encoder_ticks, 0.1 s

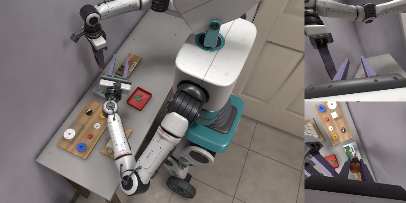R joints 99 -10 -88 49 95 -94 -2, 528 83 995, 5 1 -100, 88 -48 4, 33. L joints 12 53 -32 122 -47 25 -91, 431 45 1018, 37 -93 5, -91 -37 -20, 47. Torso joints 346. Base. Camera -59 656 1887, 25 -47 -85, -88 -47 -1
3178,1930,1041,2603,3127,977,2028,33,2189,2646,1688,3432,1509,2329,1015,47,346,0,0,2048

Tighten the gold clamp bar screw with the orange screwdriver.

3167,1928,1057,2605,3105,969,1718,0,2189,2646,1688,3432,1509,2328,1015,47,346,0,0,2048
